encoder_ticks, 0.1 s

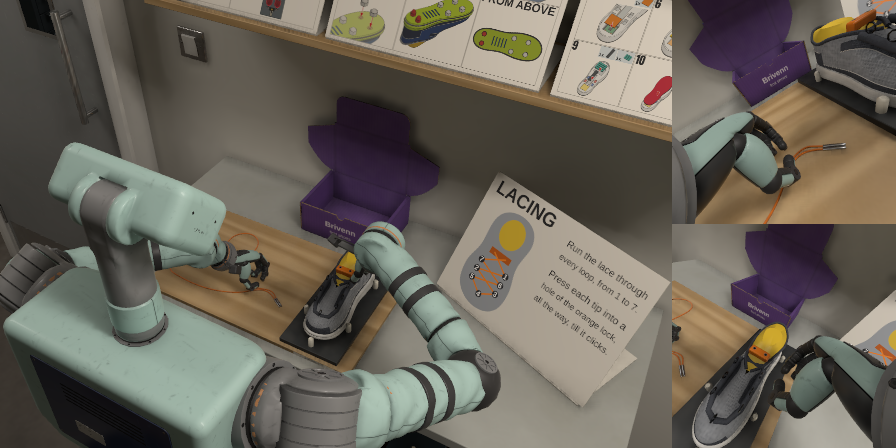R joints 54 37 -50 99 72 -84 95, 507 -48 160, -16 37 -92, 99 1 -17, 4, tips 15 28 91, 15 51 92, 6 37 63. L joints 27 47 -42 98 51 -55 68, 490 189 34, -1 -33 -94, -100 2 0, 3, tips 15 -28 91, 15 -51 91, 6 -36 62. Torso joints 359. Base. Camera -366 -492 1150, 66 37 -65, 49 -87 0
2663,2469,1476,3169,2870,1091,3134,4,15,28,91,15,51,92,6,37,63,2353,2577,1573,3166,2627,1419,2821,3,15,-28,91,15,-51,91,6,-36,62,359,0,0,2048

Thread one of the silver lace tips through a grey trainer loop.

2663,2469,1476,3169,2870,1092,3133,3,15,28,91,15,51,92,6,37,63,2356,2609,1560,3128,2671,1483,2731,3,15,-28,91,15,-51,92,6,-36,62,359,0,0,2048
